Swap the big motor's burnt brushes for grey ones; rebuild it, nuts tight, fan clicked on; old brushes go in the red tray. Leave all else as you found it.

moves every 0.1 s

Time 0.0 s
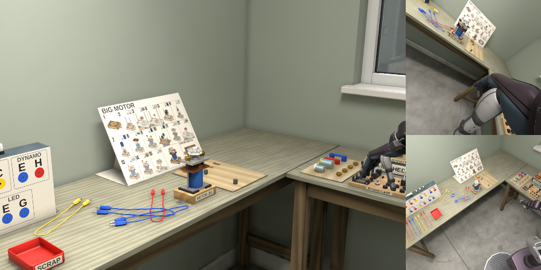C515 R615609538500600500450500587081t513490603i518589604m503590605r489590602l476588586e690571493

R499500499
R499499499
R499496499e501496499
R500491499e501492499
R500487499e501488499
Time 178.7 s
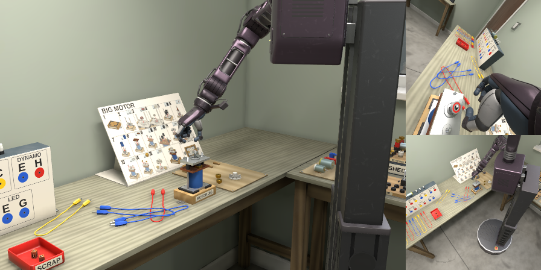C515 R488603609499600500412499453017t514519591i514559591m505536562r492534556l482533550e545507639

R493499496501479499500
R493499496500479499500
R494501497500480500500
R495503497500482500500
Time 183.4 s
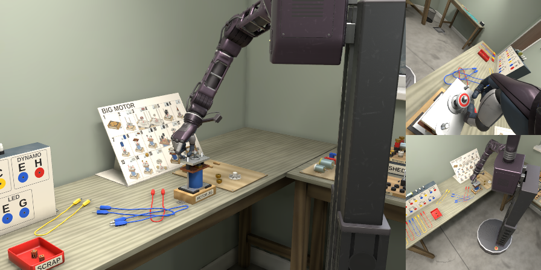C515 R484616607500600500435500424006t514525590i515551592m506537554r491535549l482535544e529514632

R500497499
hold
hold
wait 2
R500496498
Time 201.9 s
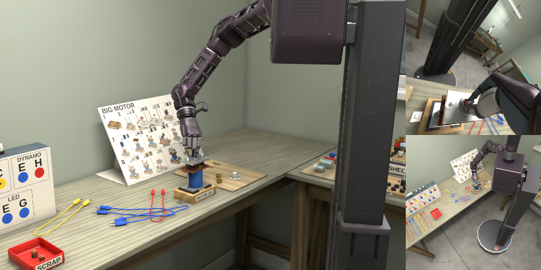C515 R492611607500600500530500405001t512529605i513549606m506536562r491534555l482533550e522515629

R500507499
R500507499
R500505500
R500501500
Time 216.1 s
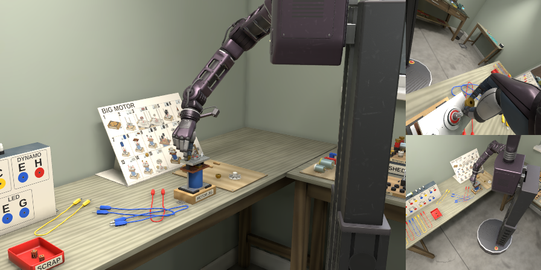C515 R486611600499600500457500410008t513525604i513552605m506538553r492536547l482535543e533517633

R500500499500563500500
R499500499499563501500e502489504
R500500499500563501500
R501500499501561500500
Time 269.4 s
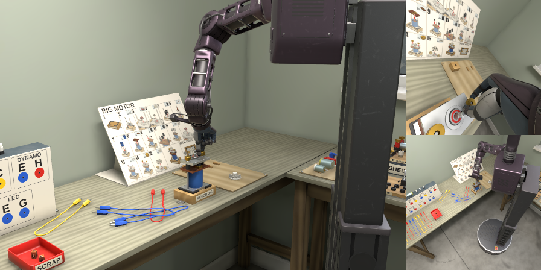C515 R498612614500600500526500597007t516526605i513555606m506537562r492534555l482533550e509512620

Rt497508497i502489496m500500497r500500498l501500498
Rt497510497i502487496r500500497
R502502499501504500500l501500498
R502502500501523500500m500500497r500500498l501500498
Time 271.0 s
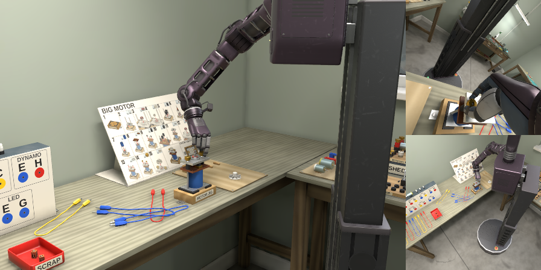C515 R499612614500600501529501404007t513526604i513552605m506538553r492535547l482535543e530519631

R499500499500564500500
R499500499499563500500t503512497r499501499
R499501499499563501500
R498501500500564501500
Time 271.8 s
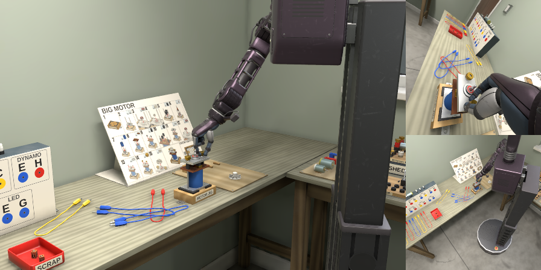C515 R499612612501600500401501484000t516532603i514548604m506538552r491536547l482535543e555515639

R500500504t498507498i501491497
Rt497506498i501492497
hold
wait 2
Rt497501499i500497499m499500502r500500501l500500501
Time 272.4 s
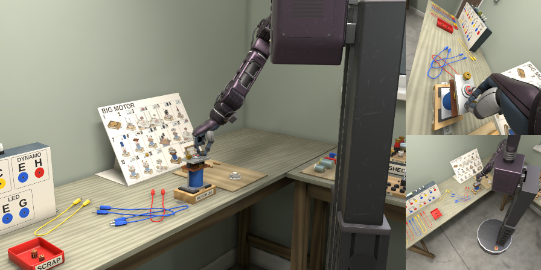C515 R499612612500600500400500491000t516533603i514546604m506538552r491536547l482535543e556516638

Rt497493501i499506501m499499505r500499503l501499504
Rt497488502i499511502m500498507r500498507l501497505
Rt497488502i499512502m500499507r500499504l501499505
Rt498491501i499509501r500500502
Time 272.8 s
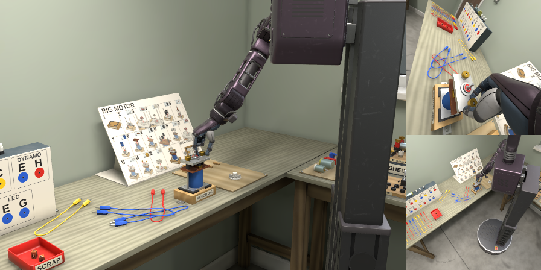C515 R499612613500600500400500491011t513523604i513557606m505536560r491534552l482532548e556516638

R500500501500501500500t499497500r500500502l500500502
R500500500i500502500m500500501
Rm500500501r500500502l500500501
Ri500500499
Ri500499499r500500501
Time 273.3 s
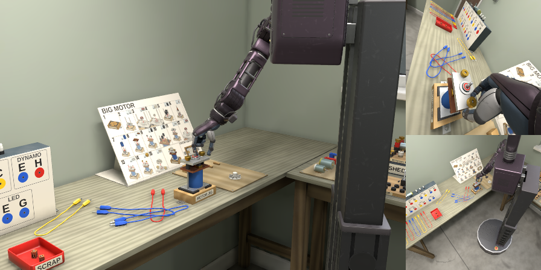C515 R499613613500600500400500492016t513520604i513560606m505536562r491534555l482533550e556516638

hold
Ri500499500
hold
R499497499
R499494499
R500491499
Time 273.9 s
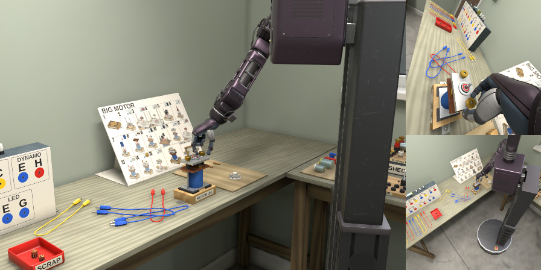C515 R499612613500600500400500492016t513520604i513559605m505536562r491534555l482533550e556515639

R500490499
R500490499
R500490499
R500492499
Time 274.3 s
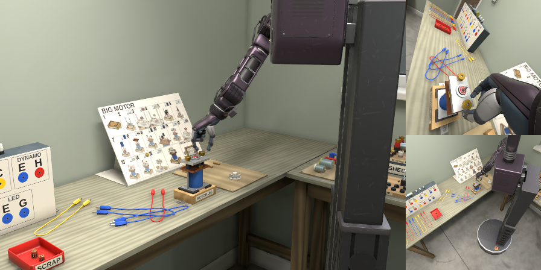C515 R499608613500600500400500492016t513520604i513559605m505536562r491534555l482533550e557512640

hold
hold
hold
R498500499
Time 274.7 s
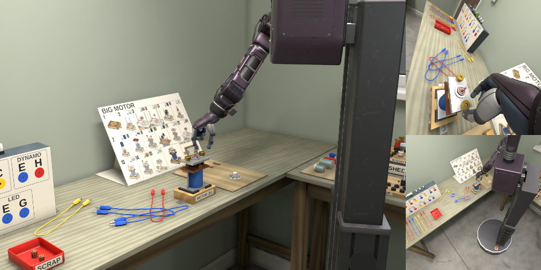C515 R499607613500600500400500492016t513520604i513559605m505536562r491534555l482533550e558512640

hold
R498500499
hold
hold
hold
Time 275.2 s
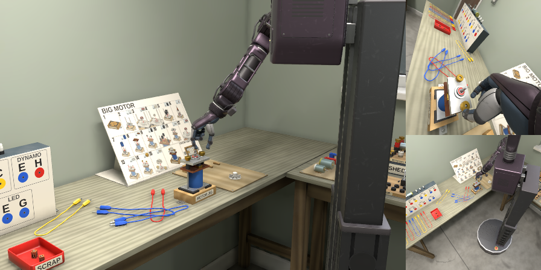C515 R498607613500600500400500492016t513520604i513559605m505536562r491534555l482533550e557512640

R500504499
R500508499
R500509498
R500509499t500505500i500496500
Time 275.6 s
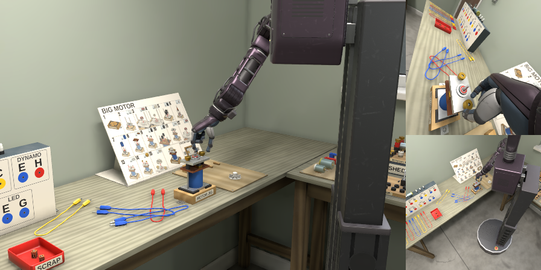C515 R498610613500600500400500492015t513520604i513559605m505536562r491534555l482533550e557514639

R500507499i500491500
R500505499t500505500i500493500
R500503499t500504500i500496500
Rt500501499
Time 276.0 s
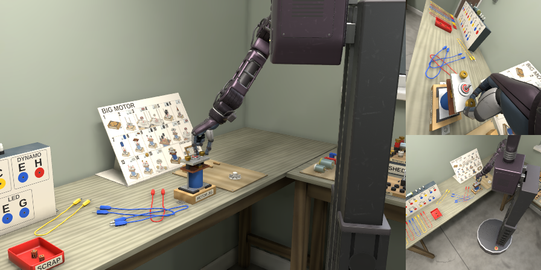C515 R498612613500600500400500492009t513524605i513554606m505536562r491534555l482533550e556516638

Rt501505498i501493498m500500499r500500499l500500499
R500500499t501510497i502489496m500500497r500500497l501500498
Rt501511497i502488496
Rm500500497r500500498l501500498
Rm500500497r500500498l501500498
Rt500505499i500494499m500500499r500500499l500500499
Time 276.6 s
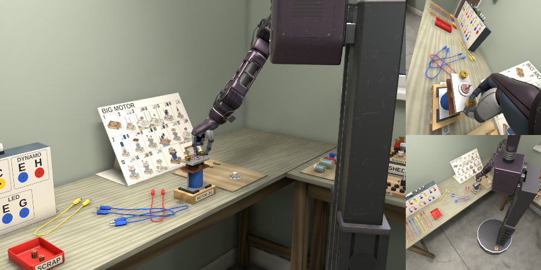C515 R498612613500600500400500492007t513525604i513553605m505537558r492534552l483533547e556516638

R500498499t500499500i500499500m500500502r500500501l500500501
R500497499500487500500t500498500i500502500m500500502
R499496500500464500500t500497500i500503500
R499496500500446500500
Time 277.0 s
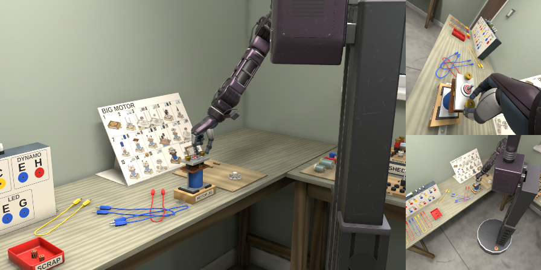C515 R498611613500600500408500461011t513522604i513555605m505537560r492534553l482533548e555514639

R498496501500440501500
R499497501500439500500i500502500m500500501
R500499500501438499500r500500501l500500501
R500499499501438499500t500499500m500500501
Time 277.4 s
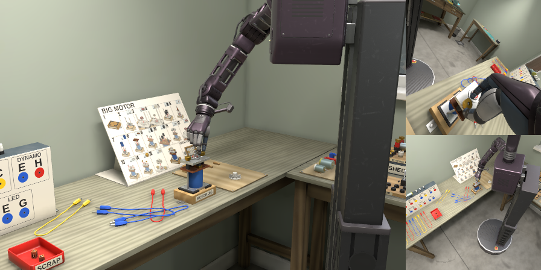C515 R498610614499600500470500405013t513522604i513557605m505537561r492534553l482533549e542512638

R500500499501438499500i500501500m500500501r500500502l500500501
R500500499501438499500t500499500m500500501l500500501
R500500499501438499500m500500501
R500500499501439499500
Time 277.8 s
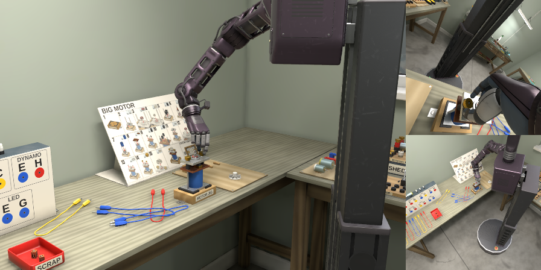C515 R498610614499600500554500416014t512521604i513558605m506537562r492534555l482533550e527515631

R500500498501438500500
R500500498501438500500
R500499498501437499500
R500499498501438499500
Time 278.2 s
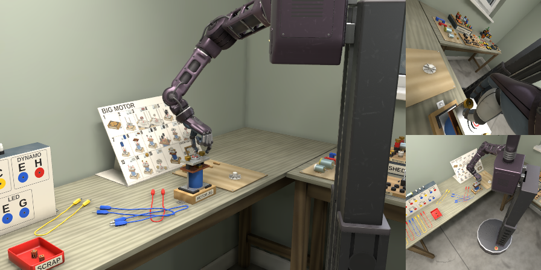C515 R498610614500600500599500488014t512521604i513558606m506537562r492534555l482533550e515515624

R500500498500439500500e479490487
R500501498500439500500
R501502498501438500500
R501503498501439500500t500504501i500495500e496498497
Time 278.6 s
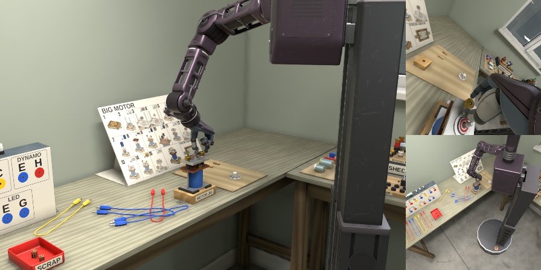C515 R498611614500600500580500560014t512521604i513558606m506537562r492534555l482533550e508511619

R501503499500439500500e504502503
R501503498500453500500t500504500i500494500e509505506
R501501498500476500500t500504500
Rt499505498i501494498
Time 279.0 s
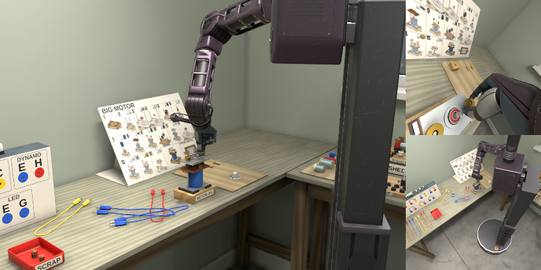C515 R498612614500600500526500596008t514525605i513554606m506537562r492534555l482533550e510512621

Rt498509497i501490496m500500498r500500498l501500498
Rt499512496i502487495m500500497
R500500499501504501500i502488496r500500498
R500500499501519501500m500500497r500500498l501500498
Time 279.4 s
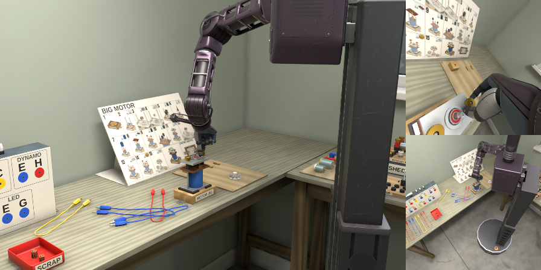C515 R498612614500600500531500595007t513526604i513553605m506537559r492534553l482533548e510512621

R500500499500535500500r500500498
R500500499499544500500t500511497m500500497r500500498l500500498
R500500499500545500500t501509497i501490497r500500498l500500498
R501500498500546500500t502505499i501494499m500500497r500500498
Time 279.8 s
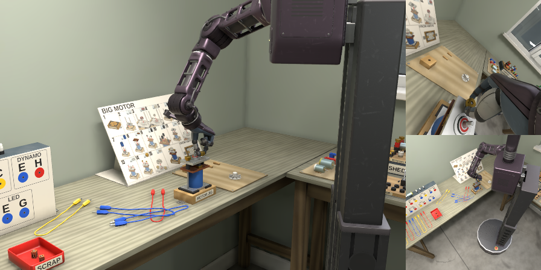C515 R498612614500600500580500560007t511526604i513553605m506537556r492534550l482533545e511515621

R501500498500543500500t503504499r500501498l500501499
R500500498500527500500t503506499i501492498
R500500498500511500500t503507498i501491497l500501499
Rt503508498i501490497m500501499r500501499
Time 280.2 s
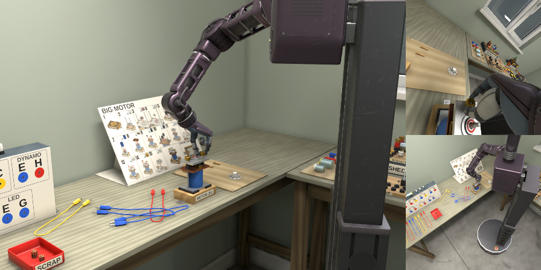C515 R498612614500600500595500531007t512526604i514553605m506537554r492534549l482534544e513517621

Rt503510498i501489497l500501499
Rt503511497i501488496r500501499
R500500499500507501500t503513496i501486495l500501499
R500500499500520501500t503513496i502485495r499501499
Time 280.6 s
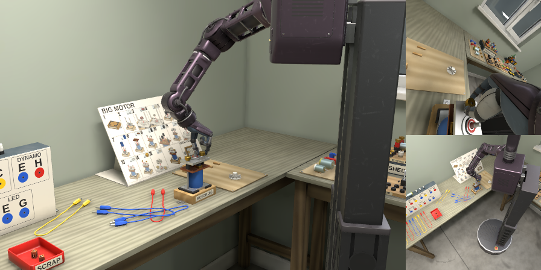C515 R498612614500600500597500524007t512526604i513553605m506538553r492536548l482535543e513517621

R500500499500530500500
R501500499500533500500
R501500499499533500500
R500500499499534500500t503509497i501490497m500500499
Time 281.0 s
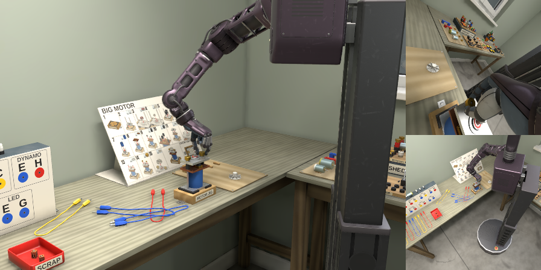C515 R498612614500600500597500477007t512526604i513553605m506538553r491536547l482535543e517519623

R500499499500527500500t503507498i501491498
R500499499500514500500t503509498i501490497
Rt504510497i501488496
R500500499t504512497i501487496
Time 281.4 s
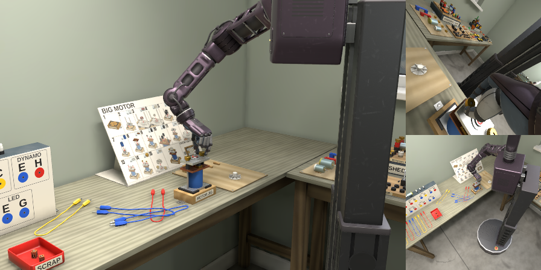C515 R498612614500600500591500459008t512526604i513553605m506538552r491536547l482535543e519520625

Rt504514496i502486495
R500500499501502501500
R500500499501512500500
R500500499500523500500
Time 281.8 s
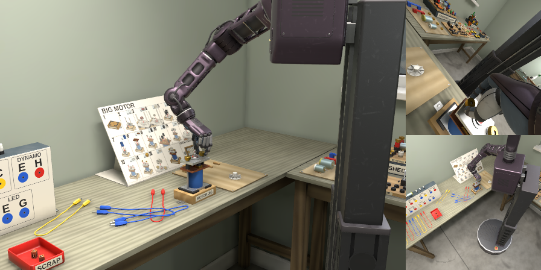C515 R498612614500600500587500450007t512526604i513553605m506538552r491536547l482535543e520520625

R500500499499529500500
R500500499500531500500
R500499498500531500500e514497510
R500499499500529501500
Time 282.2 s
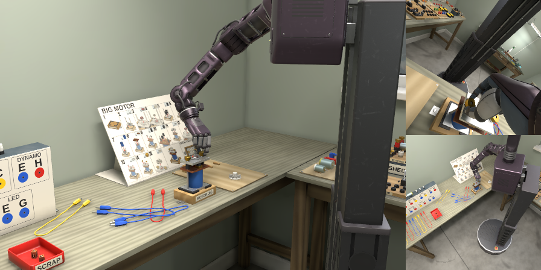C515 R498612614500600500557500418007t511526604i513553605m506538552r491536547l482535543e525520628

R500499499500519501500
Rt506514495
hold
hold
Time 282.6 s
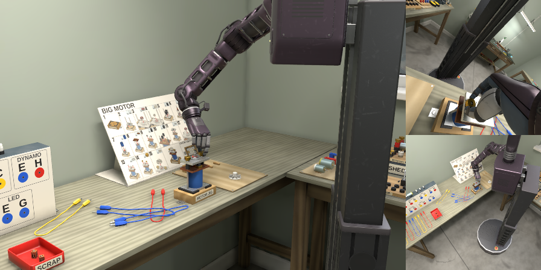C515 R498612614499600500548501412007t512526604i513553605m506538552r491536547l482535543e528519630

Rt503507498i501493498
Rt499500500i500499500
Rt499498500i500502500
Rt500496500i500504500
Rt500497500
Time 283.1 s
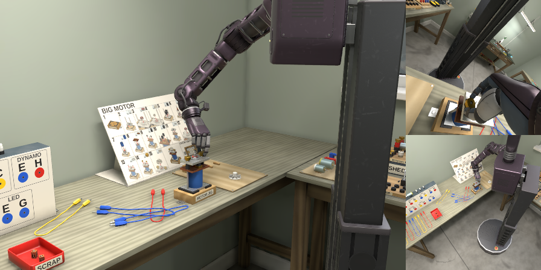C515 R498612614499600500548501412012t511522604i513556605m506538552r491536547l482535543e528519630

hold
Rt501498500m500499504r500498502l500498502
Ri500501500m500498506r500498503l500499502
R501499499m500498506r500499505l501498505
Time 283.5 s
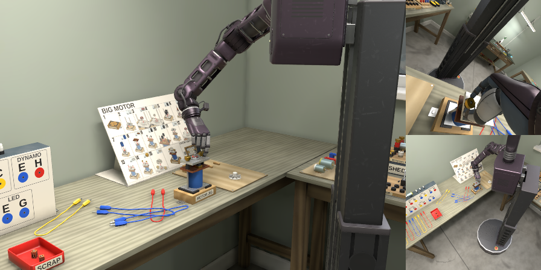C515 R498612614499600500548501412014t512521604i513557605m506536556r491534549l481534544e528519630

Rm500500505l500500503
R500494499m499501504l500500502
R500487498r500500502l500500501
R500482498500495500500l501500501
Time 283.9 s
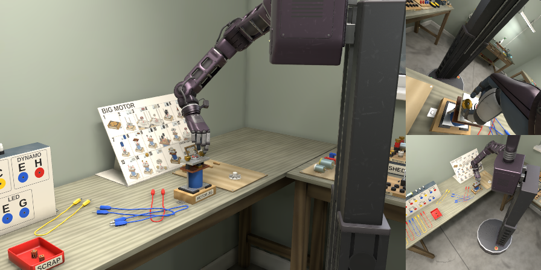C515 R498609614499600500548501413015t512520604i513558605m505536561r491534553l481533548e529517631

R499481496500487500500i499500500m500500501r500500502l501500501
R497483494500478499500l500500501
R495488492500470499500l500500501
R494492492500465500500r500500501e476494489
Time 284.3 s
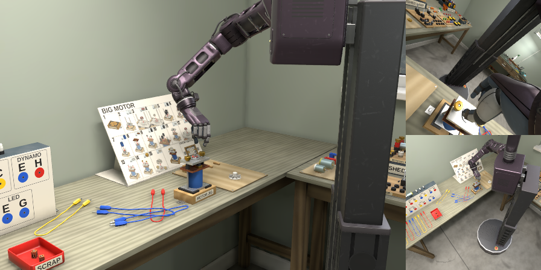C515 R497603612500600500575500434015t512520604i512559605m505536562r491534555l482533549e525514631

R494494492500464500500e473491487
R494495492501464500500e474492486
R494496491501464500500e474491485
R494497491500464500500e477492485
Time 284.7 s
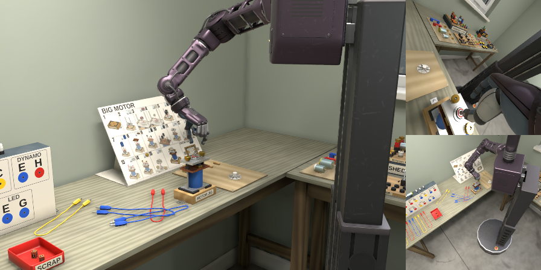C515 R494601609499600500598501480015t512520604i512559605m505536562r491534555l482533549e515510625

R494497492500464500500e480494486
R495498492501464500500
R495499492501464500500
R494500492501464500500
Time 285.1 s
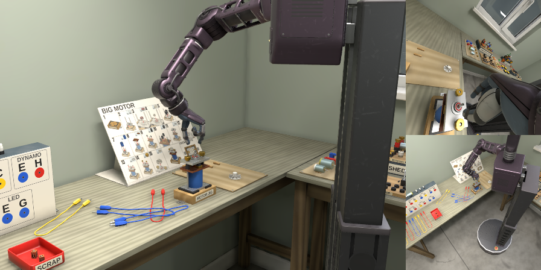C515 R491600606500600500595500532015t512520604i512559605m505536562r491534555l482533549e507508620

R495501491500465500500
R495501491500465500500
R495501492500464500500
R494503492501464500500
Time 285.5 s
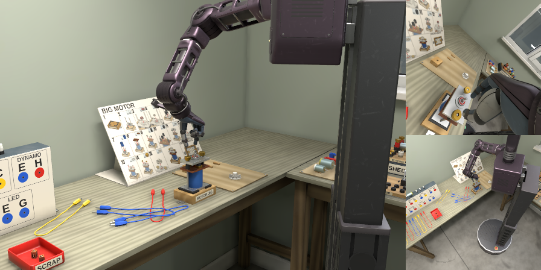C515 R489601603500600500572500570015t512520604i512559605m505536562r491534555l482533549e503507616

R494504492501464500500e489497488
R495506492500468500500e490498488
R496509493500474500500
R498509495500482500500
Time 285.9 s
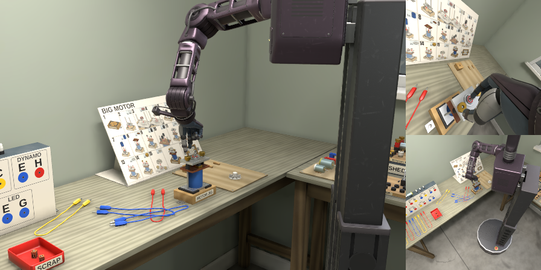C515 R486604600500600500530500595015t512520604i512559605m505536562r491534555l482533549e499506611

hold
hold
hold
R500505499
R500511499
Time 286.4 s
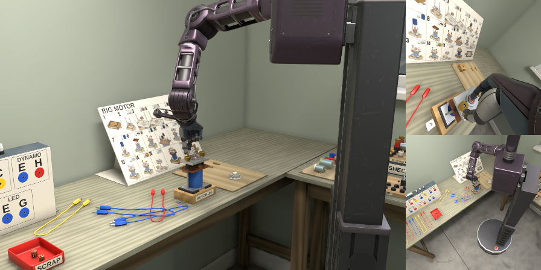C515 R486605600500600500527500596015t512520604i512559605m505536562r491534555l482533549e498508610

R500513499
R501511500t500504500i500495500l501499501
R501509500
R501507499i500495500
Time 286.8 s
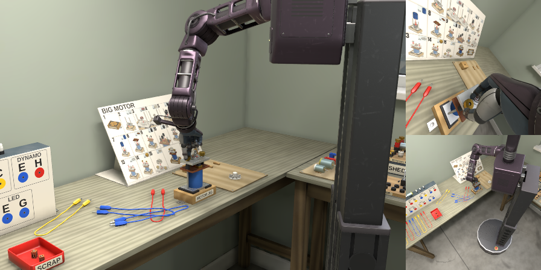C515 R486611601500600500527500596011t512523604i513555605m505536562r491534556l482533550e499512608

Rt500503500i500495500
Rt500501500i500497499
Rt501505499i501493498m500500499r500500499l500500499
Rt501510497i502489496m500500497r500500497l500500498
Rt501511497l501500498
Rt501511497i502488496m500500497l501500498
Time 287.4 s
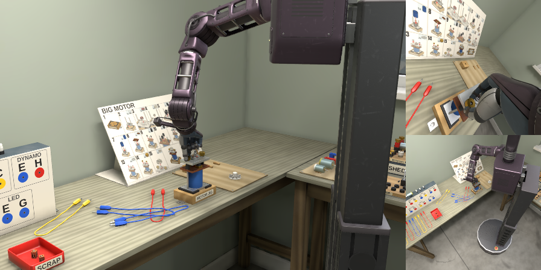C515 R486612601500600500527500596008t512525604i513553605m505536560r491534554l482533549e499512608

Rm500500497r500500498l501500498
R501500499500513500500r500500498l500500498
R501500499500536501500m500500497r500500498l500500498
R501500499500554500500
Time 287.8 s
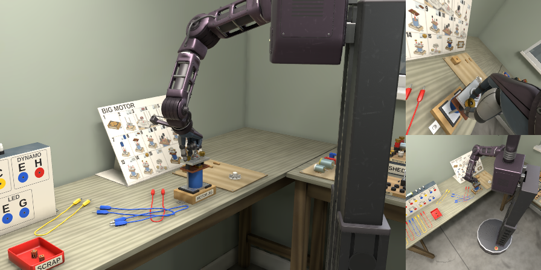C515 R486612601499600500548500588007t512525604i513552605m505537556r491534551l482533546e499514608

R501500499500560500500t502511497m500500498r500500498l500500498
R501500499500561500500t503511497m500500498
R501500499500561500500
R502500499499561500500m500501498r500501498l500501499
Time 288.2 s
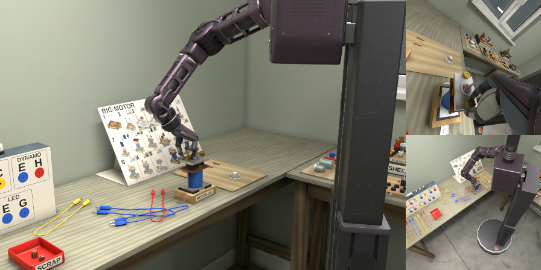C515 R487612601500600501599500510007t512525604i513552605m505537554r492534549l482533544e504519611

R502500498499561500500
R501500498500561500500
R501500498500560500500e523500522
R501500498500560501500
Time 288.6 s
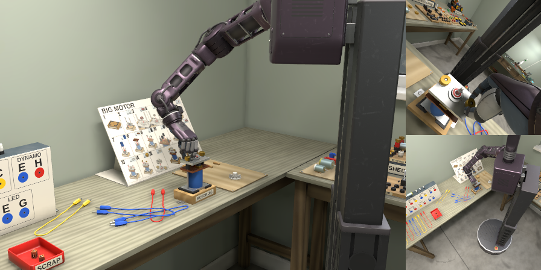C515 R487612600500600501572500430008t512525604i513552605m505538553r492535548l482534544e512521618

R501500498500560501500
R501500499499561501500
R501500499499560501500
R500500498499560500500
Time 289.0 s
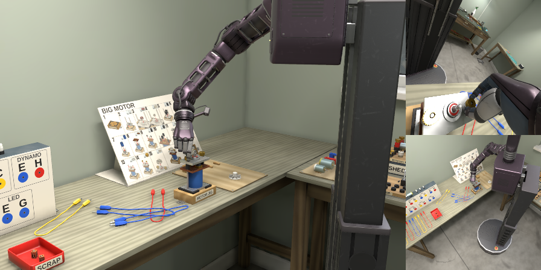C515 R487612600500600501493501400008t511525604i513552605m505538553r492535548l482534544e527519629

R500500498499561500500
R500500498500562500500t504511497i501490497r500501499l500501499
R499499498500560501500
R498499498499560501500e496488503
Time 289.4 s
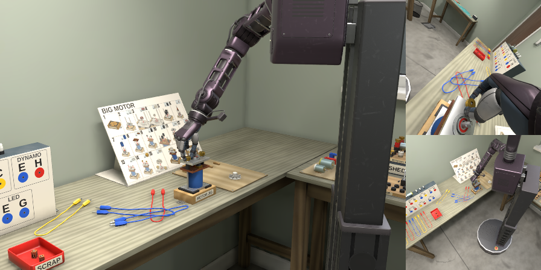C515 R487612600500600500419500441008t512525604i513552605m505538552r492535547l482535543e536514635

R498499498499561501500e498501499
R501500499501549500500
R502500499502525500500
R501500499501507500500
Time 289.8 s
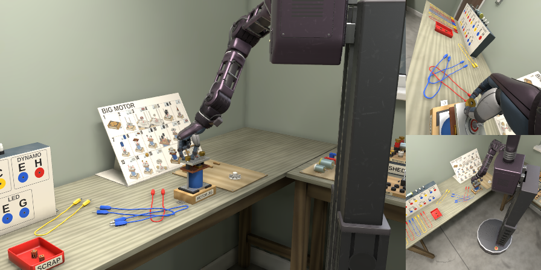C515 R487612600500600500400500493007t512525604i513553605m505538552r492536547l482535543e535515635

hold
hold
R500500499500513500500t504512497i502487496r500501500
R499500499500527500500t504513496i502486495
